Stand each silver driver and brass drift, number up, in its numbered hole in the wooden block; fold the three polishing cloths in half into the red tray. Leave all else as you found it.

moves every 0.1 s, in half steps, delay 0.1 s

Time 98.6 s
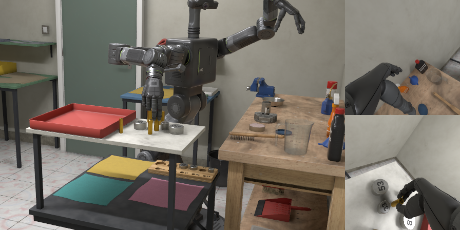C514 R488595623500600500499500400011t515532624i524558626m506558625r490540560l479540554e443549713 L634519744500600500417500556096t515512623i521394624m504394625r487393622l472396602e624520819

R499476503r500501497l500500498
R501458502
R502442504
R504432507500502500500r499501499l500501499
R507426514
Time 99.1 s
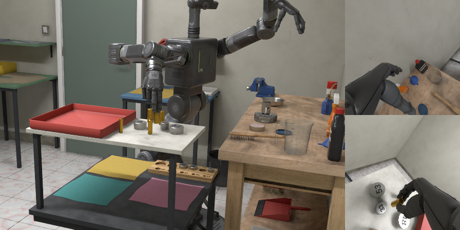C514 R488586623501600500499500400011t515532624i524558626m506558625r491541557l479540552e443548712 L634519744500600500417500556096t515512623i521394624m504394625r487393622l472396602e624520819

R518436531500506500500
R531456551500510500500r500501499l500501500e498504501
R540476567498514501500e494504505
R545486578500514500500
R548492583501516502500
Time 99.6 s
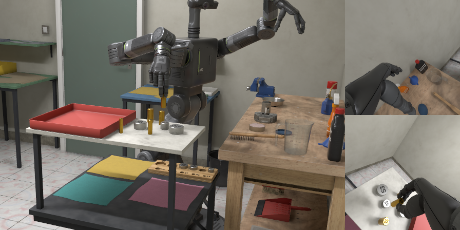C514 R494575632500600499492499400011t515532624i524558626m506558625r490542556l478542551e443549713 L634519744500600501417500556096t515512623i521394624m504394625r487393622l472396602e624520819

R551496584501516502500
R552498583500514500500
R553500580502512499500
R556508577502510499500
R560516572503506501500
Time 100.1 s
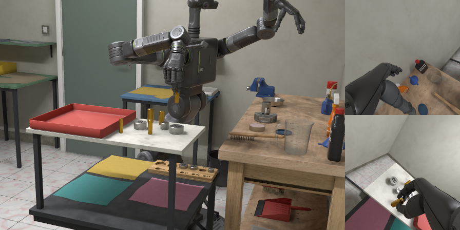C514 R508575656500600499478499402011t515532624i524558626m506558625r490543556l478542551e443548712 L634519744500600500417500556096t515512623i521394624m504394625r487393622l472396602e624520819

R563522569
R561528565
R553538558502502499500
R541552548502504499500
R525566534500506500500
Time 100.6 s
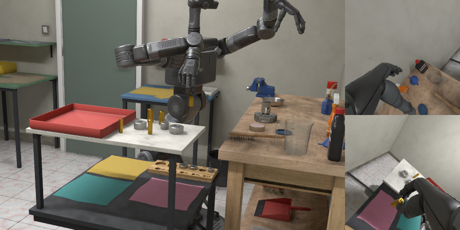C514 R522582671500600499476499403011t515532624i524558626m506558625r490543556l478542551e451550705 L634519744500600500417500556096t515512623i521394624m504394625r487393622l472396602e624520819

R513580525500508500500
R506588520502510499500
R505590518502510499500
R507590517500508500500
R507590517500508500500
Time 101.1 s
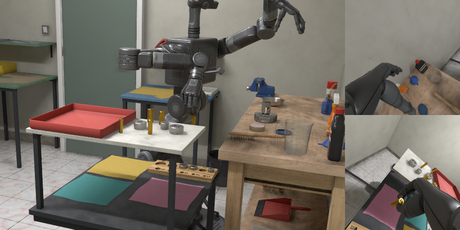C514 R526606677500600500468500405011t515532624i524558626m506558625r490543556l478542551e455552702 L634519744500600500417500556096t515512623i521394624m504394625r487393622l472396602e624520819

R505590518500510500500
R505588518500510500500
R502586521500510500500
R495584525500512500500
R486580534499514498500
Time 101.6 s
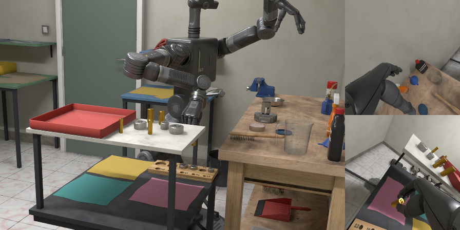C514 R527630682499600500460500409011t515532624i524558626m506558625r490543556l478542551e461559698 L634519744500600500417500556096t515512623i521394624m504394625r487393622l472396602e624520819

R479574542497516499500
R473572548500516500500e517524493
R470572550500516500500e518526495
R473568552500514500500e521532496
R478566561500512500500
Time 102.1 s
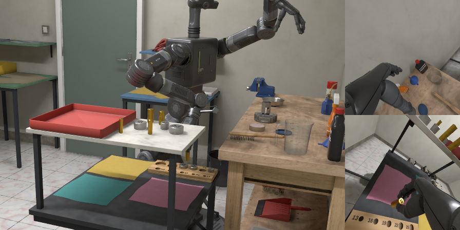C514 R520651693500600500447500415011t515532624i524558626m506558625r490543556l478542551e466567696 L634519744500600500417500556096t515512623i521394624m504394625r487393622l472396602e624520819

R483558558500508500500
R489550553
R495542539
R498532522
R498520510
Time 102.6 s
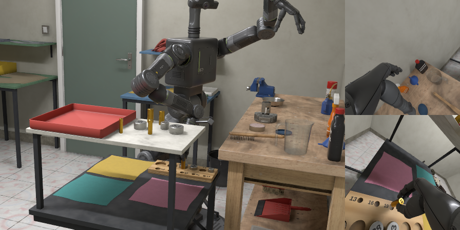C514 R517664704500600500443500418011t515532624i524558626m506558625r490543556l478542551e472577696 L634519744500600500417500556096t515512623i521394624m504394625r487393622l472396602e624520819

R500508504
hold
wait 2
R499500503
R497502504499500498500
R496504505
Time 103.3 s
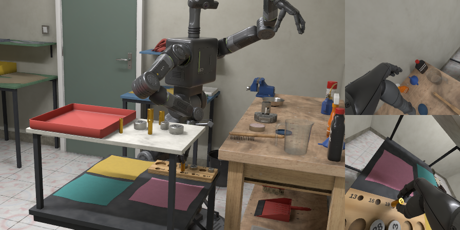C514 R517667705500600500443500418011t515532624i524558626m506558625r490543556l478542551e473580696 L634519744500600500417500556096t515512623i521394624m504394625r487393622l472396602e624520819

R496504505499500498500t501516495i499491497
R498502505499500498500
R500498504
hold
hold
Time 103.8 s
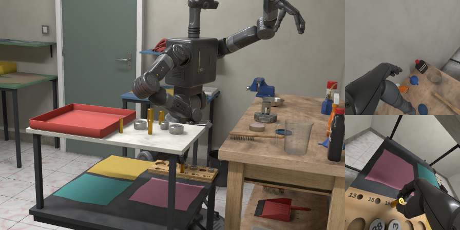C514 R516669706501600499443500418010t515533624i525558626m506558625r490543556l478542551e473580696 L634519744500600500417500556096t515512623i521394624m504394625r487393622l472396602e624520819

hold
R498500501
R498502501
R499504503
hold
R499504503
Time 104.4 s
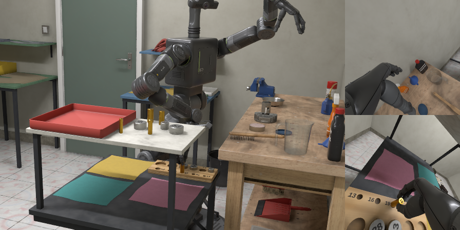C514 R516670706501600499443500418010t515533624i525558626m506558625r490543556l478542551e473580696 L634519744500600500417500556096t515512623i521394624m504394625r487393622l472396602e624520819

R499504503
R499504503
R501504502
R501504502
R499500503
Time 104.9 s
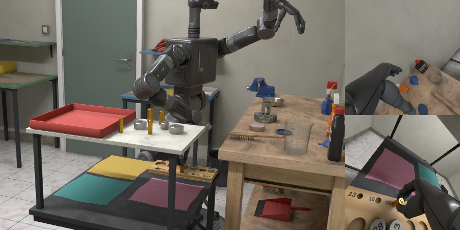C514 R516671706501600499443500418010t515533624i525558626m506558625r490543556l478542551e474581697 L634519744500600500417500556096t515512623i521394624m504394625r487393622l472396602e624520819

hold
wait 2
R501498502t501508498i499496499m500497499
Rt501500500i500499500m500499500
Rt500499500i500501500m500501500
Rt500498500i500501500m500502500
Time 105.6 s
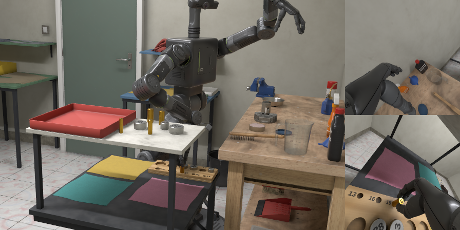C514 R516672706501600499443500418012t515532624i525559626m506559626r490543556l478542551e474582697 L634519744500600500417500556096t515512623i521394624m504394625r487393622l472396602e624520819

Rt500499500i500502500m500502500
Rt500498500i500503500m500503500
Rt500494499i499509499m500507499r500500503l501498502
Rt500494500r500499504l501497503
R499498503t500497500i499505500m500505500r500498507l500498505
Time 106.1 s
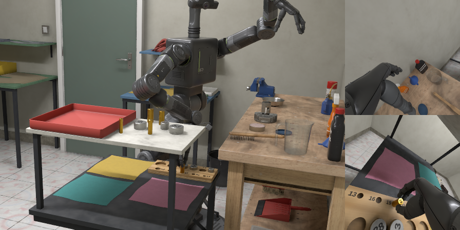C514 R516672706501600499443500418018t515529625i525561626m506562626r490543556l478542551e474582697 L634519744500600500417500556096t515512623i521394624m504394625r487393622l472396602e624520819

Rl500499504
Rt500501500r500500504
Rr500500502l501500502
Rr500500502
Rl500500502
Rr500500502
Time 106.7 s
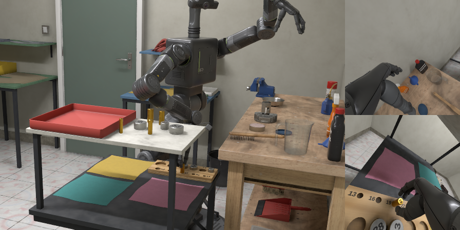C514 R516672706501600499443500418028t515525624i524568626m506568625r490541565l479539558e474582697 L634519744500600500417500556096t515512623i521394624m504394625r487393622l472396602e624520819

R499490503
R499478503
R502462499
R502448495
R504438482
R507434465
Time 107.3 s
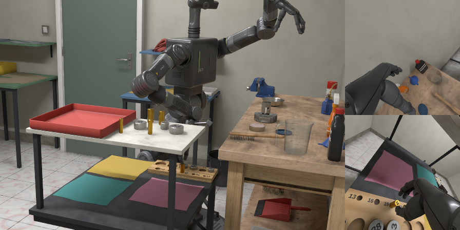C514 R516665705501600499443500418028t515525624i524568626m506568625r490541566l478539559e472578696 L634519744500600500417500556096t515512623i521394624m504394625r487393622l472396602e624520819

R513432451500496500500t500498500i500502499m500502500
R517430446500494500500
R521426449501490502500t500495500i500505500m500505500
R523422454501488502500
R523420458499486503500t500495500i500505500m500505500
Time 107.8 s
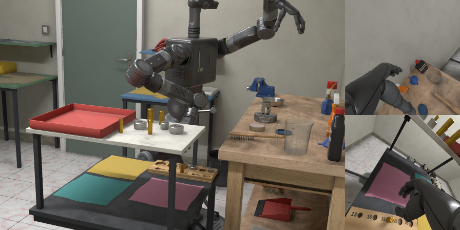C514 R520647693501600500447500415032t515523624i524570625m506570625r490541566l478539559e465566696 L634519744500600500417500556096t515512623i521394624m504394625r487393622l472396602e624520819

R523420461498486501500t500496500i500504500m500504500
R519418463500486500500t500496500i500504500m500504500
R513414468500488500500
R505412475500488500500
R498408479500488500500
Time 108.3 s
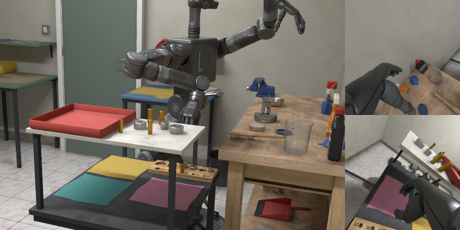C514 R525626682500600500458500409045t515517624i524577626m506577625r490541566l478539559e460558698 L634519744500600500417500556096t515512623i521394624m504394625r487393622l472396602e624520819

R493408483500490500500
R492406484498490501500
R493408483498490501500
R493410481500490500500
R485418476500492500500e481496515
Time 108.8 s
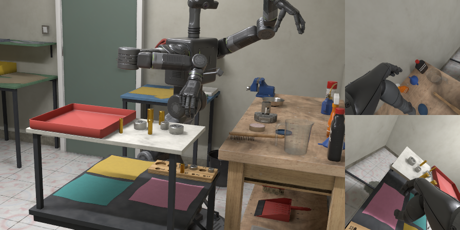C514 R524602677500600500467500406046t515517624i524577626m506577625r490541566l478539559e454551703 L634519744500600500417500556096t515512623i521394624m504394625r487393622l472396602e624520819

R473428466500498500500
R459444456500504500500
R447456446500508500500
R444466441500510500500
R443472435498510501500
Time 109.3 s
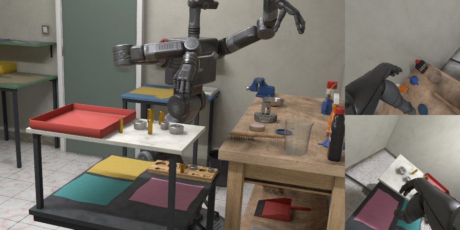C514 R517587668500600500468500405046t515517624i524577626m506577625r490541566l478539559e448549708 L634519744500600500417500556096t515512623i521394624m504394625r487393622l472396602e624520819

R448480430498510501500
R454490425498510501500
R461498421498510501500
R465502419497510499500e513510486
R468508422497510499500
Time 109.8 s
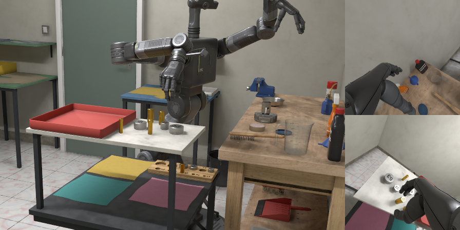C514 R503582647500600501459501409046t515517624i524577626m506577625r490541566l478539559e446548710 L634519744500600500417500556096t515512623i521394624m504394625r487393622l472396602e624520819

R472516429498508501500
R477528447498506501500
R486540469498504501500
R495544487
R501536497
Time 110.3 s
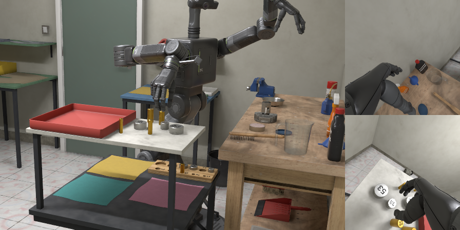C514 R496588630500600501453500412046t515517624i524577626m506577625r490541566l478539559e450550706 L634519744500600500417500556096t515512623i521394624m504394625r487393622l472396602e624520819

R502524504
R500510504
hold
hold
hold
R501504502t500501500i500499500m500499500
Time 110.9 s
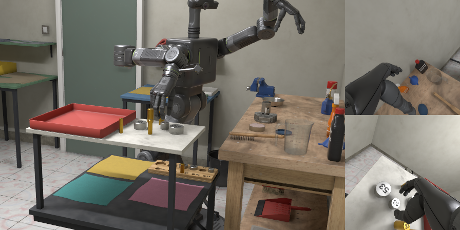C514 R496594630500600500453500412046t515517624i524577626m506577625r490541566l478539559e449550706 L634519744500600500417500556096t515512623i521394624m504394625r487393622l472396602e624520819

R501512502
R501522502
R501528502
R499526503
R499516503
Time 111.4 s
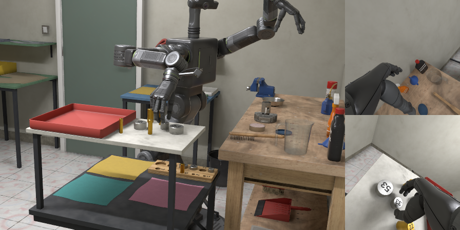C514 R496598629500600500453500412044t515517624i524576626m506577625r490541566l478539559e449550706 L634519744500600500417500556096t515512623i521394624m504394625r487393622l472396602e624520819

R499508503
hold
hold
Rt500503500i500497500m500497500
Rt500505500i500494500m500495500
Rm500495500
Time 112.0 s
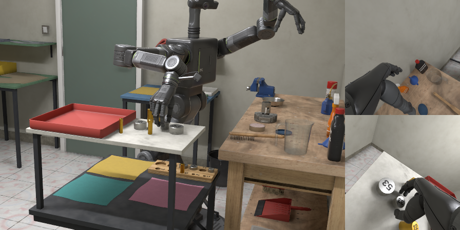C514 R495602629500600500453500412043t515518624i524575626m506576625r490541566l478539559e449549706 L634519744500600500417500556096t515512623i521394624m504394625r487393622l472396602e624520819

Rt500504500i500494500m500495500
Rt500504500i500494500m500495500
Rt500504500i500494500m500495500
Rt500501500i500494500m500495500
Rt500499500i500500499m500495500
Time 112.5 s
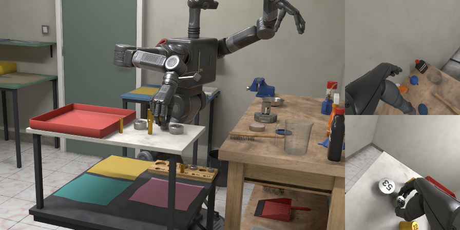C514 R495602629500600500453500412030t515523625i524567626m506568625r490541566l478539559e449549706 L634519744500600500417500556096t515512623i521394624m504394625r487393622l472396602e624520819

Rt500505499i499497499m500498499
Rt501515497i499494498m500497498r500500498l501501499
Rt502521495i499491498m500494497r500500497l501501497
Rt501516496i499492498m500494497
Rr500500497
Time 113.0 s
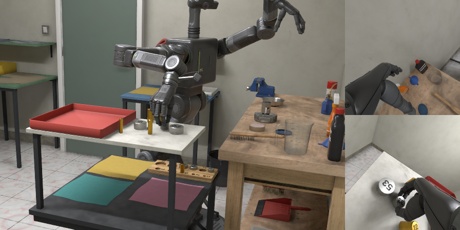C514 R496602629500600500453500412027t515524624i524566625m506566625r490541565l479539558e449549706 L634519744500600500417500556096t515512623i521394624m504394625r487393622l472396602e624520819

Rr500500497l500500498
Rl500500498
Rr500500497l500501498
hold
R502494504r500500497l500501498
R502482504
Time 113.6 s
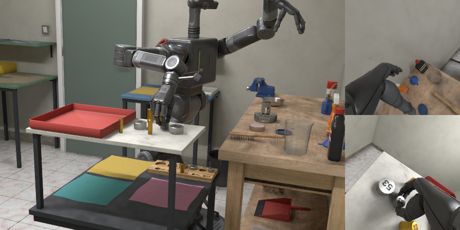C514 R495602629500600500453500412026t515525624i524566625m506566625r490541560l479541554e449549706 L634519744500600500417500556096t515512623i521394624m504394625r487393622l472396602e624520819

R501468502
R499450503r500501498l500501498
R500434504i498491498m499493498
R504426512500498500500t502517496i498490498m499492498
R510428524500494500500t502519495i498489497m500491497r499501499
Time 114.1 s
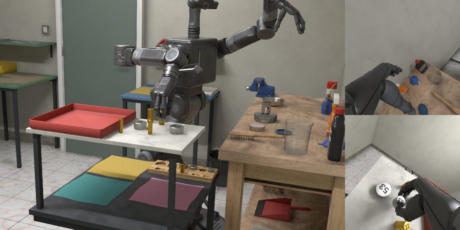C514 R496592629500600500453500412026t515525624i524566626m506566625r490541557l478542551e450549706 L634519744500600500417500556096t515512623i521394624m504394625r487393622l472396602e624520819

R522448547500488500500t502520495i499488497e490502507
R533468567500482500500r499502499
R540484581500478500500
R544492588500476500500
R548498588500478500500
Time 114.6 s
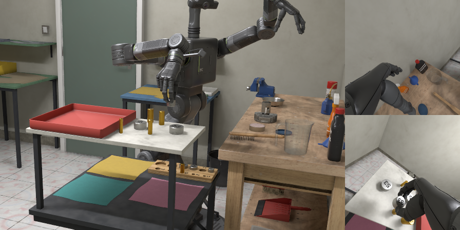C514 R501581640500600500462500407026t515525624i525565626m507566625r490543556l478542551e446549709 L634519744500600501417500556096t515512623i521394624m504394625r487393622l472396602e624520819

R551502584502482499500
R557512579
R560520572502494499500
R563528569t502518495i498491497m499493497
R560534563t503520495i498490497m499492497
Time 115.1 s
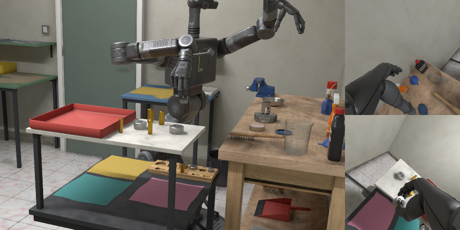C514 R514583661500600499476499403026t515525624i525565626m507566625r490543556l478542551e446548709 L634519745500600500417500556096t515512623i521394624m504394625r487393622l472396602e624520819

R546548553t502515497i498492498m499494498
R530566541
R518580529500502500500i498492497
R510588524i498491497
R506590520t502517496i498490497
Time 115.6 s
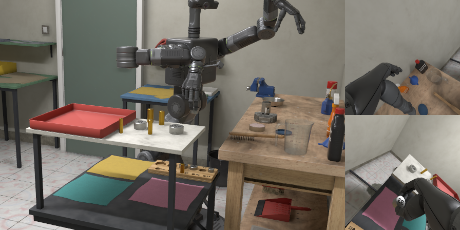C514 R526599675500600500477500403026t515525625i524565626m506566625r490543556l478542551e453551703 L634519744500600500417500556096t515512623i521394624m504394625r487393622l472396602e624520819

R506592520t502519495i499489497m500492497
R506592520t502521494i499488497
R508592523500502500500
R508588528
R511584535
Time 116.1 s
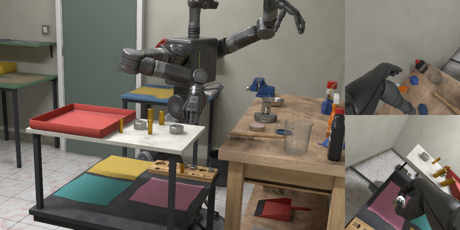C514 R528624680500600500476500403025t516525624i525565626m506566625r490543556l478542551e458555700 L634519744500600500417500556096t515512623i521394624m504394625r487393622l472396602e624520819

R517578545
R522574554500502500500t501517495i497489496m500493497e548552479
R523570560t501514496i498491497m500494498e552554482
R525568561e553558486
R523568562
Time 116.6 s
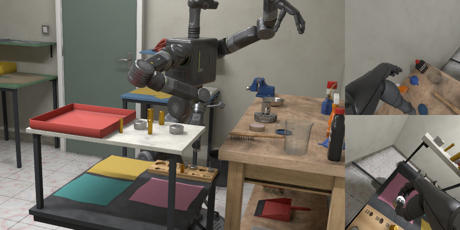C514 R532645692500600500475500403026t515525624i524565626m506565625r490543556l478542551e469568695 L634519744500600500417500556096t515512623i521394624m504394625r487393622l472396602e624520819

R523568562500502500500m501495498
R525568566
R525564566
R522556556
R519548544
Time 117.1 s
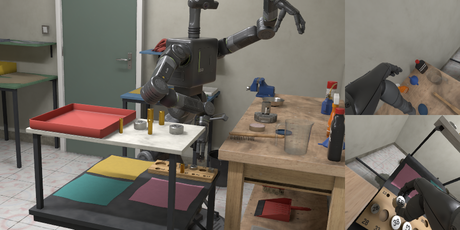C514 R538664708500600500474500403026t515525624i525565626m507566625r490543556l478542551e484586695 L634519744500600501417500556096t515512623i521394624m504394625r487393622l472396602e624520819

R512538528
R506530515
R501516506
R499504503
hold
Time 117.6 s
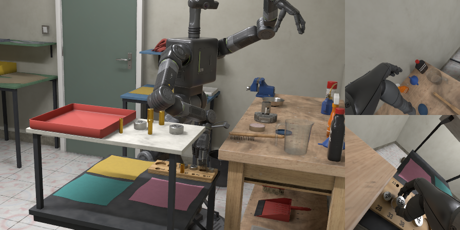C514 R541674714500600500474500404026t515525624i525565626m507566625r490543556l478542551e490595698 L634519744500600501417500556096t515512623i521394624m504394625r487393622l472396602e624520819

hold
R499500503
R498502501
R496504502
R496504502
hold
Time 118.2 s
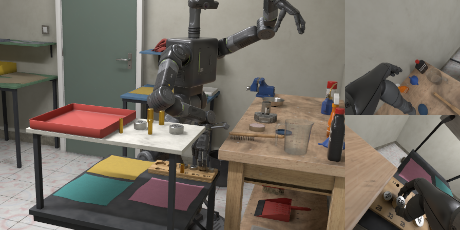C514 R541675714500600500474500403026t515525624i525565626m507566625r490543556l478542551e490595698 L634519744500600500417500556096t515512623i521394624m504394625r487393622l472396602e624520819

hold
R501498502
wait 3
R501500502
R501502502
R499502503
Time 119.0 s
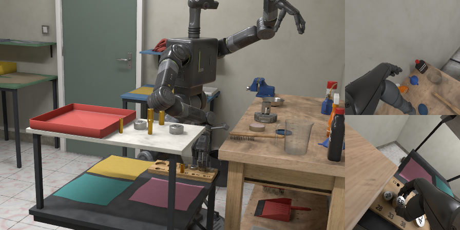C514 R541676714500600500474500403026t515525624i525565626m507566625r490543556l478542551e490595698 L634519744500600500417500556096t515512623i521394624m504394625r487393622l472396602e624520819

R499502503
R499504503
R499504503
R499502503
R499502503
